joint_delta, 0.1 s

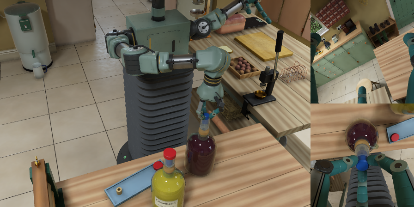R joints 106 6 -88 63 -122 125 -39, 564 -8 303, 0 -1 -100, -60 -80 1, 18, tips 0 -17 146, 15 9 146, -15 9 146. L joints 34 109 32 138 -115 84 -57, 346 346 588, 97 0 -23, -1 -100 -4, 142, tips 0 82 147, 71 -41 147, -71 -41 147. Torso joints 383. Base. Camera 1276 -485 1027, -73 28 -63, 35 94 0

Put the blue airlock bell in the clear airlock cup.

R502500499499501502498498t500499500i500501500m499500500 B500500500
